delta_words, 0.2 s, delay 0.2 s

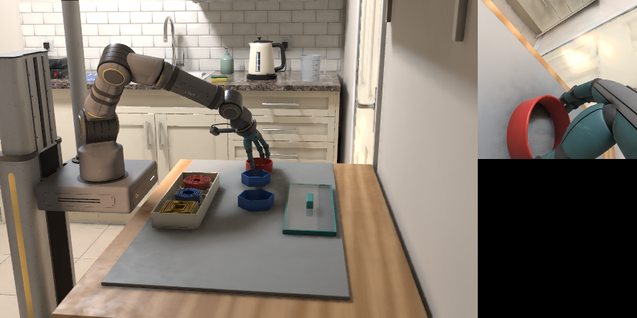R 52 450 1490, 22 97 -11, 44 0 90, 75, tips 13 -4 104, 18 83 105, 3 85 105. Base. Camera 487, 0 28 96, 100 1 0

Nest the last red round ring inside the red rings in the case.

R left 24 up 51 near 25 cw 5 close 15t500507501i500495501m500499500 B500500500
